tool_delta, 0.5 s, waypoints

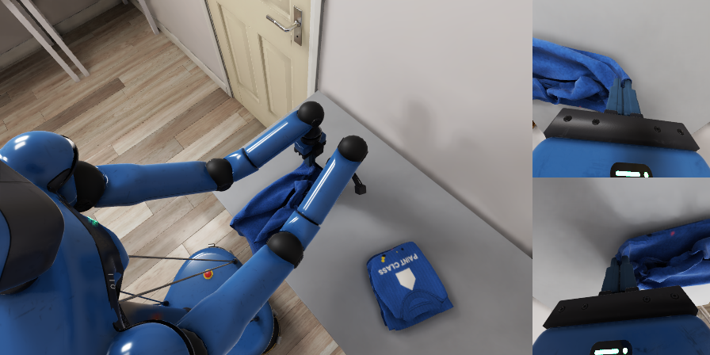R 135 925 424, -12 99 4, -78 -7 -62, 6. L 63 926 507, 1 99 -13, 78 7 62, 5. Base. Camera 985, -8 90 44, 100 9 0

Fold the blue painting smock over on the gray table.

R500503499500500500501 L500499500500500500495 B500500501
